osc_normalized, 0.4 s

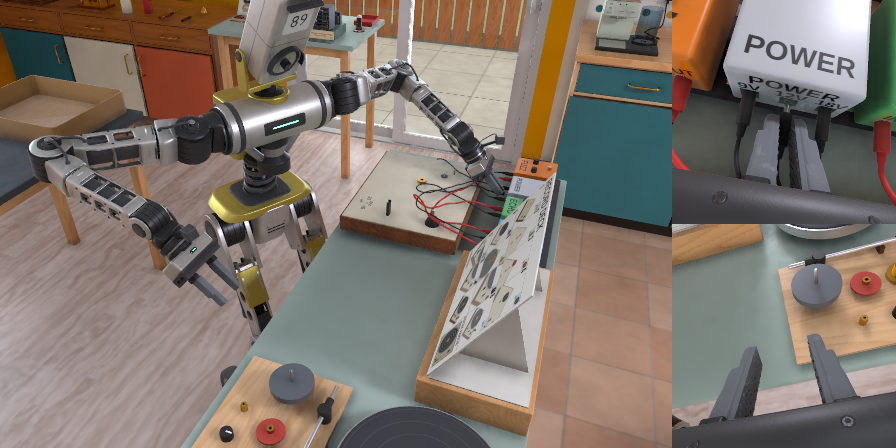R 400 -331 180, 66 39 -64, 50 -86 0, 41. L 342 589 50, 55 34 -77, 52 -85 0, 11. Base. Camera 1224 -653 948, -66 48 -58, 59 81 -1

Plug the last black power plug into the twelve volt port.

[0.000, 0.000, 0.000, 0.000, 0.000, 0.000, 0.25, 0.045, 0.033, 0.000, -0.004, 0.002, -0.001, 1.00, 0.000, 0.000, 0.000]
